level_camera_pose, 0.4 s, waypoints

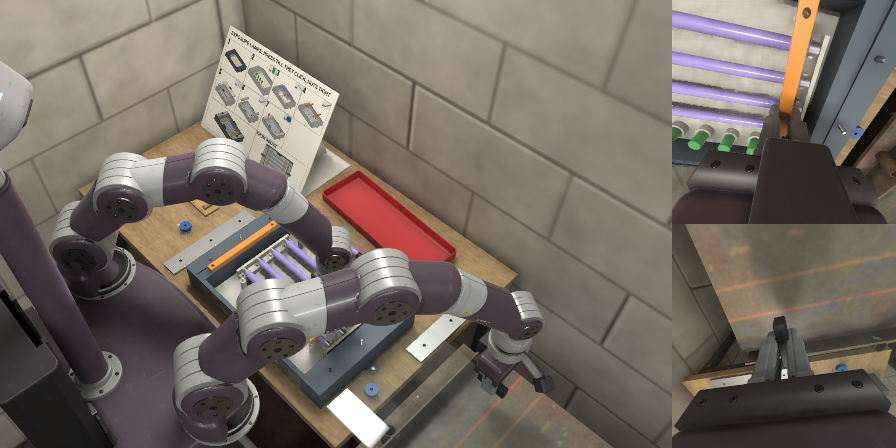R 284 1119 588, -2 100 0, -72 -2 -69, 14. L -9 1174 776, 1 100 -1, 69 -1 -72, 15. Base. Camera 1241, -1 75 66, 100 1 0
R571780397498600500428498431014 L498794444501600499569499428015 B500500500

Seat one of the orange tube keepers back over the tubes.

R571780397497600498428497431007 L498795444500600500569500428008
